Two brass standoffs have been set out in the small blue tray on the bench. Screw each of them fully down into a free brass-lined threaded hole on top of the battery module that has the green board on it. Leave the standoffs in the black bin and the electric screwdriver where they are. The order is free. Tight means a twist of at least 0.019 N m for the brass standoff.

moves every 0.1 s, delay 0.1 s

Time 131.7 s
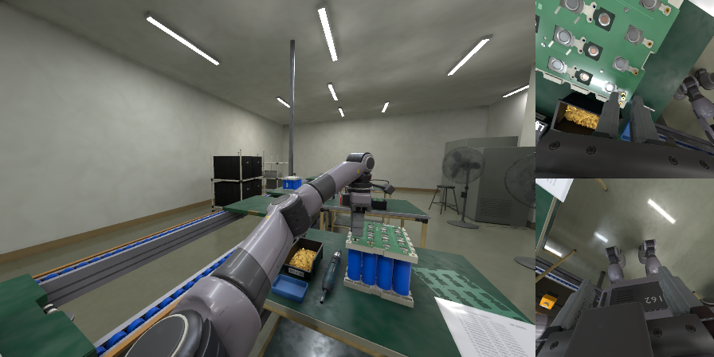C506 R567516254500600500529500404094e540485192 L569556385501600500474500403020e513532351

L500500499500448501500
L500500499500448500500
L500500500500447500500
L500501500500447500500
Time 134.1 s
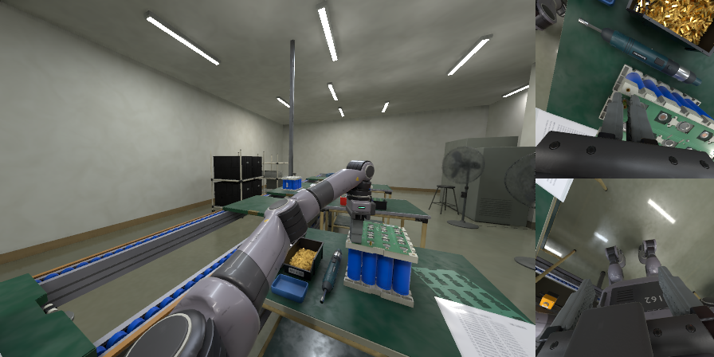C506 R567515254500600500529500404094e540485192 L569562385499600501525500597012e511535353

L500500500500500500488
hold
L500499500
hold
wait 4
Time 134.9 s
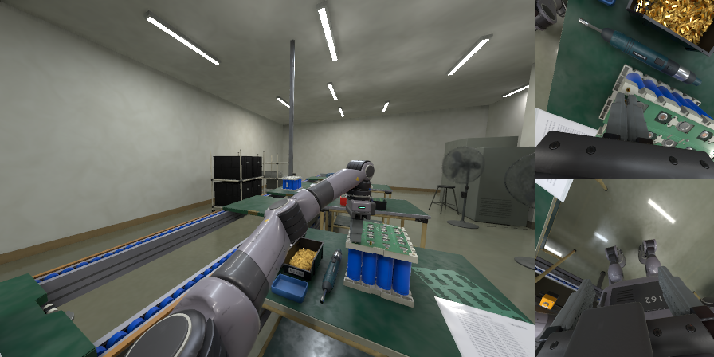C506 R567515254500600500529500404094e540485192 L569562385499600501525500597004e511535353

L500500500500504500500
L500500500500523500500
L500500500500543501500
L500500500499553501500
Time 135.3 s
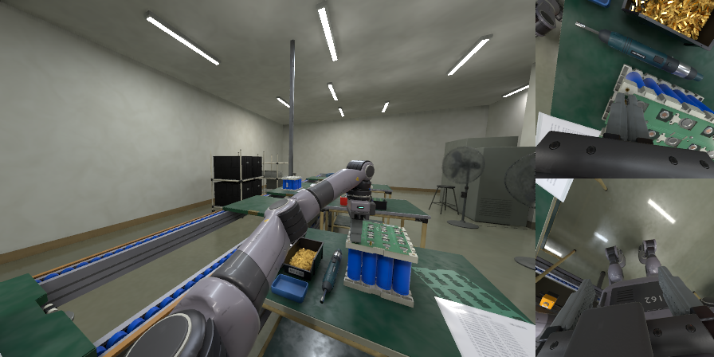C506 R567515254500600500529500404094e540485192 L569562385499600501538500592004e511535353

L500500500499555500500
L500500500499555500500
L500500500499555500500
L500500499499555500500
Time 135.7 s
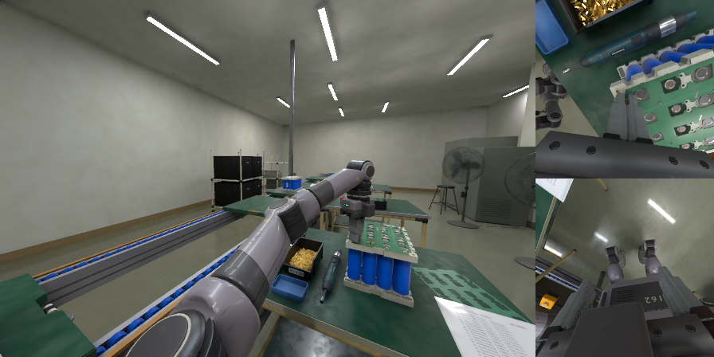C506 R567515254500600500529500404094e540485192 L569562385499600501593501537004e512535353

L500500499500555500500
L500500499499555500500
L500500499499555501500
L500500500499555501500
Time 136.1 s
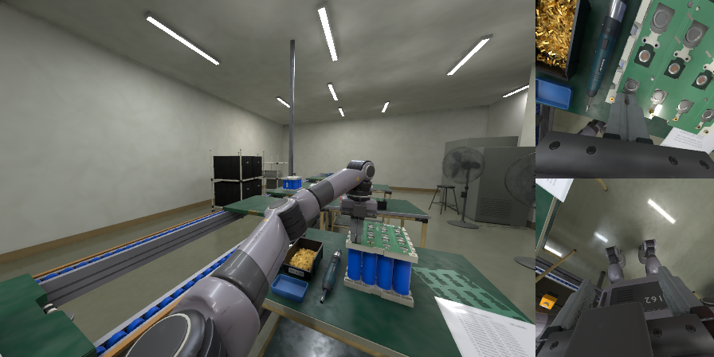C506 R567515254500600500529500404094e540485192 L569562385499600501595501467004e511535353

L500500500499556500500
L500500500499555500500
L500499500499555500500
L500499500499555500500
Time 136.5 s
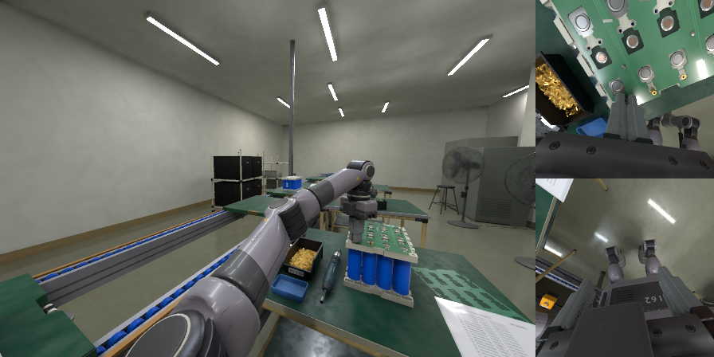C506 R567515254500600500529500404094e541485192 L569562385499600501531501405004e512535353

L500499500499555500500
L500499500500555500500
L500499500500555500500
L500499500500555500500
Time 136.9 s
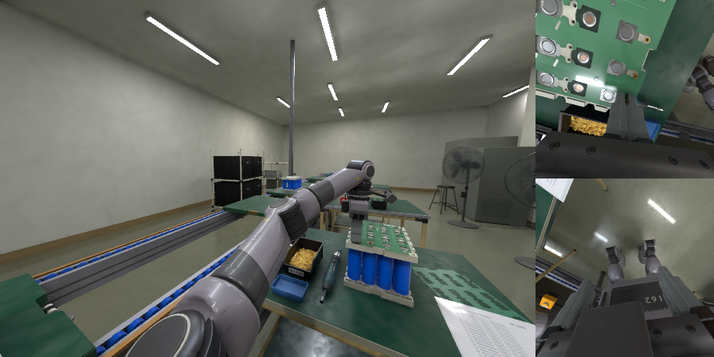C506 R567515254500600500529500404094e540485192 L569562385499600500461500408004e511535353

L500499500500555501500
L500499500500555501500
L500499500499556500500
L500499500499556500500
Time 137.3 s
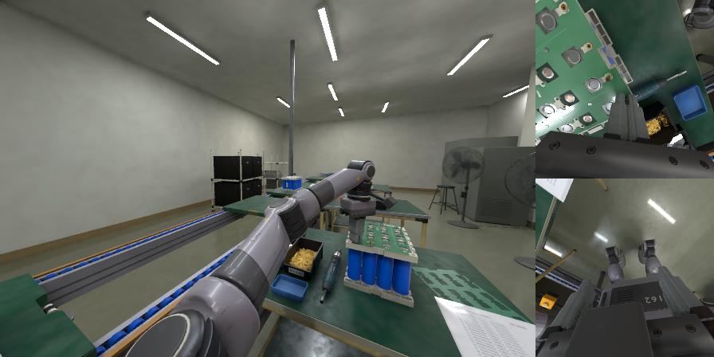C506 R567515254500600500529500404094e540485192 L569562385499600501406499465004e511534353

L500499500500555500500
L500499500500555500500
L500499500499551500500
L500499500500532500500
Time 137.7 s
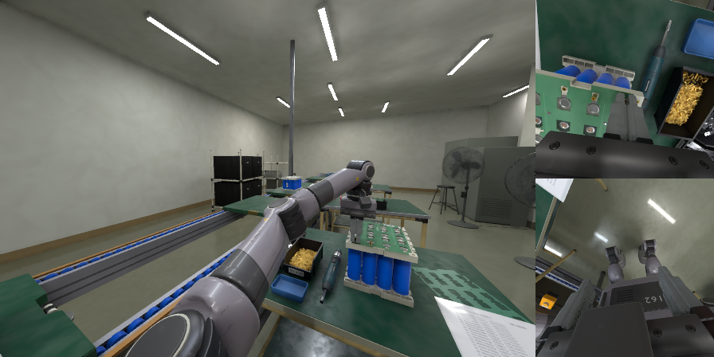C506 R567515254500600500529500404094e540485192 L569562385499600501416499554004e511534353

L500499500500512500500
hold
hold
hold
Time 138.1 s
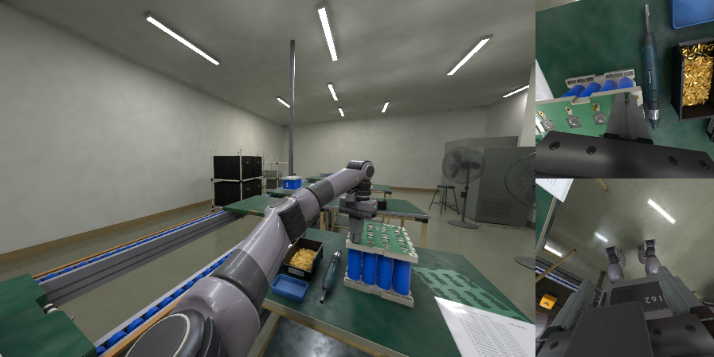C506 R567515254500600500529500404094e540485192 L569562385499600500435499576004e511534353

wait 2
L501498500
hold
L501498500501500500500
hold
